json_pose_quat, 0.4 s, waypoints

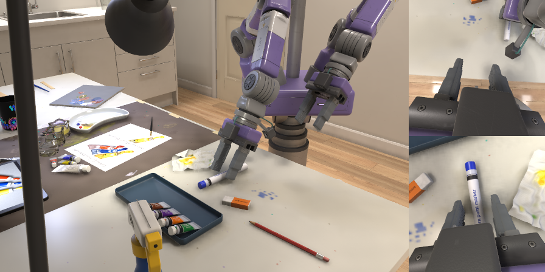R 600 -274 23, 34 -40 -85, -77 -64 0, 45. L 538 -61 130, 43 -51 -74, -77 -64 0, 45. Camera 1417 -285 489, -91 -4 -41, -4 100 -2
{"right": {"position": [0.600, -0.274, 0.023], "rotation": [0.116, 0.872, -0.406, 0.249], "gripper": 0.045}, "left": {"position": [0.538, -0.061, 0.130], "rotation": [0.152, 0.846, -0.395, 0.324], "gripper": 0.045}}

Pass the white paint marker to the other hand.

{"right": {"position": [0.595, -0.283, 0.073], "rotation": [0.100, 0.919, -0.318, 0.212]}, "left": {"position": [0.537, -0.060, 0.130], "gripper": 0.046}}
